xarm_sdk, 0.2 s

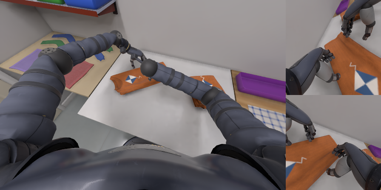R 537 -51 80, 16 7 -98, 78 -62 9, 56, tips 15 12 124, 21 82 125, 4 82 125, -13 83 122, -28 85 109. L 643 52 65, -12 -8 -99, -32 95 -4, 55, tips 15 -12 124, 21 -82 125, 4 -82 125, -12 -83 122, -28 -84 110. Camera 117 3 543, 51 2 -86, 4 -100 0
right.set_servo_cartesian([536.7, -50.6, 79.8, 175.0, -8.9, 52.4])
right.set_gripper_position(493)
right.move_thumb(14.6, 11.6, 124.4)
right.move_index(20.9, 82.1, 125.3)
right.move_middle(3.8, 82.5, 125.2)
right.move_ring(-12.5, 82.8, 121.9)
right.move_little(-27.6, 85.0, 109.5)
left.set_servo_cartesian([642.6, 52.0, 64.7, -177.8, -8.2, -161.9])
left.set_gripper_position(490)
left.move_thumb(14.6, -11.7, 124.4)
left.move_index(21.3, -82.2, 125.2)
left.move_middle(3.6, -81.8, 125.2)
left.move_ring(-12.4, -82.8, 121.8)
left.move_little(-27.9, -84.4, 109.6)

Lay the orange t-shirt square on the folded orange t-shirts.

right.set_servo_cartesian([533.4, -37.4, 74.8, 175.9, -9.3, 48.4])
right.set_gripper_position(492)
right.move_thumb(14.7, 11.4, 124.4)
right.move_index(20.9, 82.3, 125.3)
right.move_middle(3.8, 82.7, 125.3)
right.move_ring(-12.5, 83.0, 121.9)
right.move_little(-27.5, 85.0, 109.5)
left.set_servo_cartesian([649.6, 48.9, 61.7, -178.0, -8.7, -166.1])
left.set_gripper_position(489)
left.move_thumb(14.7, -11.5, 124.4)
left.move_index(21.3, -82.4, 125.2)
left.move_middle(3.6, -81.9, 125.3)
left.move_ring(-12.4, -83.0, 121.8)
left.move_little(-27.8, -84.4, 109.6)
